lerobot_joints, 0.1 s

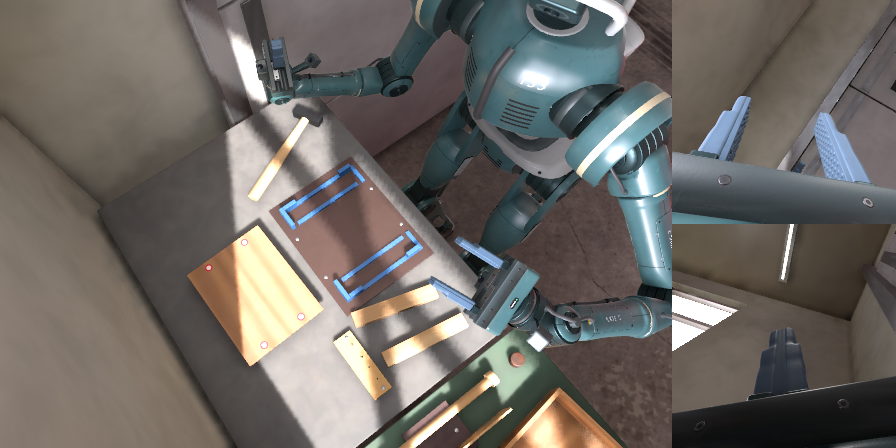R joints 9 12 18 99 -9 72 -1, 401 -323 390, 5 29 95, -40 -87 29, 0. L joints 9 52 3 120 -20 30 -53, 445 223 452, 45 -75 48, -87 -26 41, 59. Torso joints 444. Base. Camera 695 342 1185, -19 -34 -92, -81 59 -5
{"right_j1.pos": 8.8, "right_j2.pos": 11.7, "right_j3.pos": 18.2, "right_j4.pos": 98.8, "right_j5.pos": -9.5, "right_j6.pos": 72.2, "right_j7.pos": -1.3, "right_grip.pos": 0, "left_j1.pos": 9.4, "left_j2.pos": 52.4, "left_j3.pos": 3.2, "left_j4.pos": 120.1, "left_j5.pos": -20.1, "left_j6.pos": 29.7, "left_j7.pos": -53.5, "left_grip.pos": 54, "t1.pos": 444.1, "forward.pos": 0.0, "left.pos": 0.0, "turn_left.pos": 0.0}

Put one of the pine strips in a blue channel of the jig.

{"right_j1.pos": 7.6, "right_j2.pos": 10.0, "right_j3.pos": 19.2, "right_j4.pos": 100.6, "right_j5.pos": -6.7, "right_j6.pos": 64.0, "right_j7.pos": 0.9, "right_grip.pos": 0, "left_j1.pos": 10.4, "left_j2.pos": 50.2, "left_j3.pos": -1.3, "left_j4.pos": 121.8, "left_j5.pos": -21.3, "left_j6.pos": 20.2, "left_j7.pos": -52.8, "left_grip.pos": 54, "t1.pos": 444.1, "forward.pos": -0.3, "left.pos": -0.2, "turn_left.pos": 0.0}
